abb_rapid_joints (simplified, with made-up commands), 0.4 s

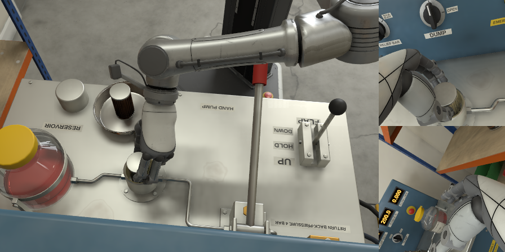R joints 38 56 -13 110 -99 43 -86, 621 -129 1078, 13 99 -6, 96 -14 -25, 104, tips 9 -10 133, 25 112 135, 7 113 135, -11 113 131. L joints 94 78 -92 101 -120 75 -60, 677 384 913, 33 -12 -93, -44 -90 -4, 44, tips 14 -20 133, 26 -81 136, 7 -79 135, -11 -46 60. Torso joints 577. Camera 805 689 1612, -33 -38 -86, -77 64 1
T_ROB_R: MoveAbsJ [37.9,56.4,-13.2,110.2,-99.1,42.7,-86.3], v10, fine, tool0;
T_ROB_R: g_MoveTo 103.7;
T_ROB_R: Set_thumb [8.8,-9.9,133.1];
T_ROB_R: Set_index [24.9,112.2,134.9];
T_ROB_R: Set_middle [6.5,112.7,135.4];
T_ROB_R: Set_ring [-11.4,113.1,131.4];
T_ROB_L: MoveAbsJ [93.6,77.5,-92.1,101.0,-119.9,75.1,-59.5], v10, fine, tool0;
T_ROB_L: g_MoveTo 44.3;
T_ROB_L: Set_thumb [13.6,-19.7,133.4];
T_ROB_L: Set_index [25.9,-81.0,135.6];
T_ROB_L: Set_middle [7.3,-79.4,135.4];
T_ROB_L: Set_ring [-11.2,-46.4,60.2];
Set_torso [577.5];

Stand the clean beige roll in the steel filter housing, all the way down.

T_ROB_L: MoveAbsJ [97.7,81.0,-89.9,102.1,-115.9,78.7,-64.2], v150, fine, tool0;
T_ROB_L: g_MoveTo 75.4;
T_ROB_L: Set_thumb [10.8,-4.5,134.0];
T_ROB_L: Set_index [26.0,-96.3,135.5];
T_ROB_L: Set_middle [7.3,-96.6,135.4];
T_ROB_L: Set_ring [-11.1,-43.4,70.5];
